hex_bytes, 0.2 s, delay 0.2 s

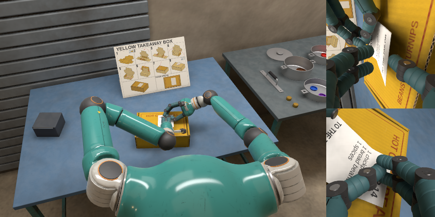R -9 925 953, -87 49 2, -26 -50 82, 0, tips 0 -2 144, 12 3 146, -12 3 145. L -12 907 864, -1 53 85, 1 85 -53, 17, tips 0 18 146, 12 -16 147, -12 -16 146. Base. Camera 1029, -2 68 74, 100 3 0

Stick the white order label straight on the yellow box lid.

800800800800800800FFF8007EC80D80080080080081480C800800800800800800DEF80081A802800800800800800800800800800
